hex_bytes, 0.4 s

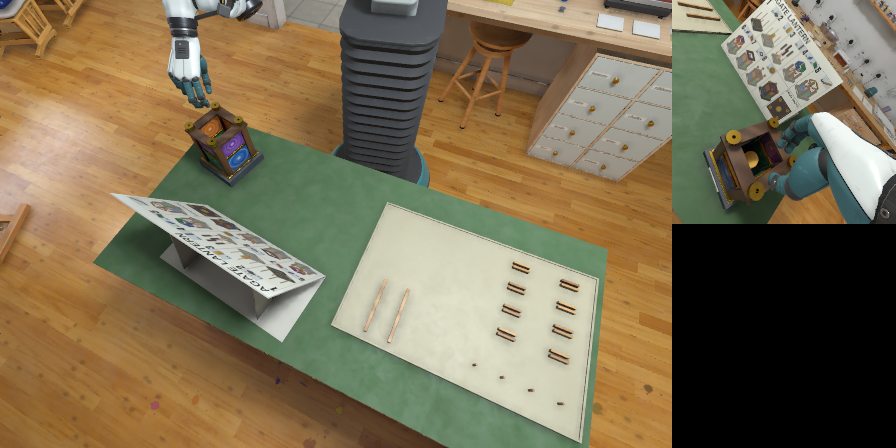R -364 591 702, -1 100 0, -7 0 -100, 35, tips 15 22 125, 23 72 125, 6 72 125, -10 40 66, -22 39 60. Base. Camera 823, -3 88 47, 100 4 0

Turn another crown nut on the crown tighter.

7CF66E99C80480A337A25800800800800800800800800800800800800800800800800800800
